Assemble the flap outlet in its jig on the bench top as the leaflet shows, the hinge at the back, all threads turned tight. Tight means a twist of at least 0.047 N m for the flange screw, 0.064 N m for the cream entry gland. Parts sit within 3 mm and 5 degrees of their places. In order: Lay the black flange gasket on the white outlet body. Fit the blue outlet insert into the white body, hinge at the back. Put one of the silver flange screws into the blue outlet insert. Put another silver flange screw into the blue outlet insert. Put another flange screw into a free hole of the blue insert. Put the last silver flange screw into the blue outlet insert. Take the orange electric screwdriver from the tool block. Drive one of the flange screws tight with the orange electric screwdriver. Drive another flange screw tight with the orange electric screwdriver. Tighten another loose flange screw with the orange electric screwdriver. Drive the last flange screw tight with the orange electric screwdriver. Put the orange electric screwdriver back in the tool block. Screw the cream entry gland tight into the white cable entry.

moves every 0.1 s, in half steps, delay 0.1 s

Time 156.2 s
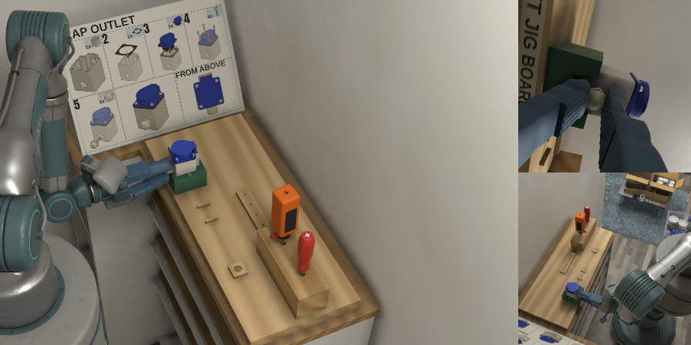C547 R471853577591500542505401489016e412761569

R501496494522500512500
R498490501441500472500
R496490505398500450500
R494496509388500447500
R492500510388500447500
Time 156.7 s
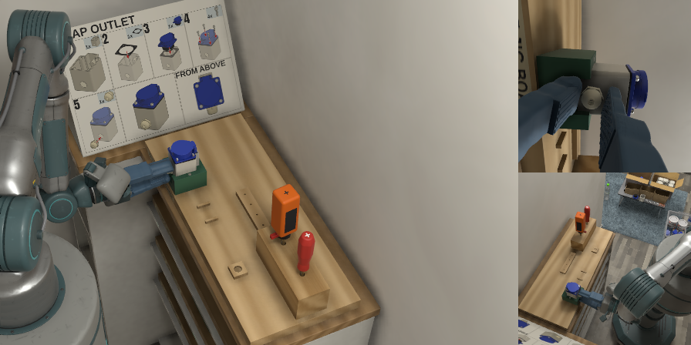C547 R471852577591500542504401489024e413760569

R493502507396500451490
R498504501434500469500
R503502498482498490500
R504498492541498519500
R506496491587500541500
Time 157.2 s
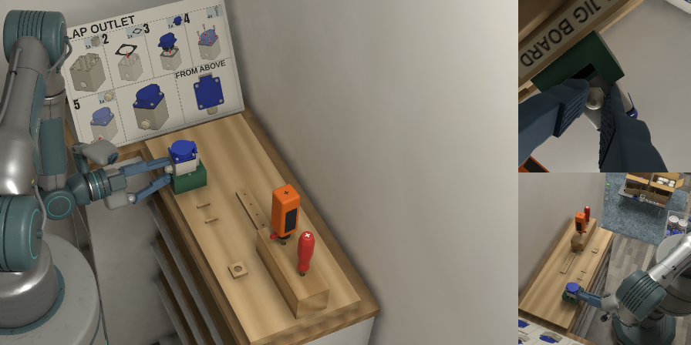C547 R470853578591500542475420555017e411761569

R507496488609502553500
R507498488613502555500
R507500488613502555500
R505500489597502546508
R501496494522500512500
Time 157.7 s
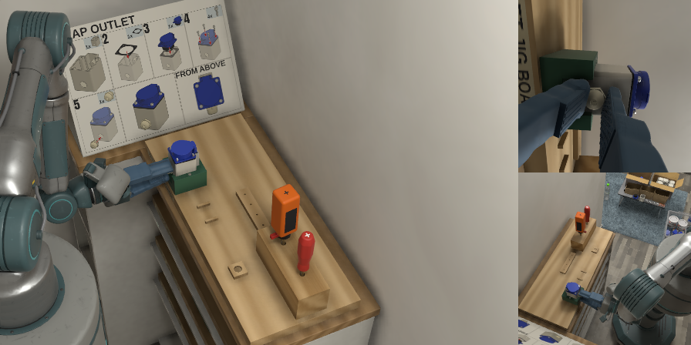C547 R471853576591500542514406470017e413761569

R498492501442500474500
R494492506399500452500
R494496509391500447500
R493500507388500447500
R494502506396498451500
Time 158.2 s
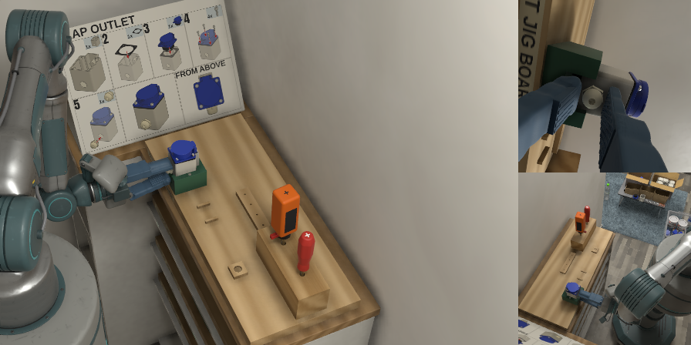C547 R471852577591500542495401510025e412760569

R495500503434498469500
R498498501475500488500
hold
hold
R502500496502498499489
